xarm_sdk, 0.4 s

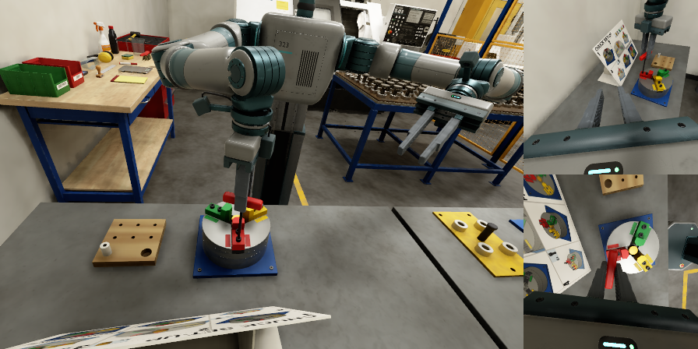R 747 -89 224, 0 0 -100, -99 13 0, 17. L 658 247 352, 61 -57 -54, -68 -73 0, 32. Base. Camera 1147 -49 567, -83 -2 -56, -10 99 12
right.set_servo_cartesian([746.5, -89.0, 223.7, -180.0, -0.3, -97.3])
right.set_gripper_position(114)
left.set_servo_cartesian([658.0, 247.3, 352.5, -179.5, -57.2, -43.6])
left.set_gripper_position(216)
base.move(0.0, 0.0, 0.0)

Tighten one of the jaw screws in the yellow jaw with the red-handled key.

right.set_servo_cartesian([740.1, -88.3, 253.1, -180.0, 0.1, -72.1])
right.set_gripper_position(0)
left.set_servo_cartesian([657.9, 247.5, 352.5, -179.4, -57.1, -43.7])
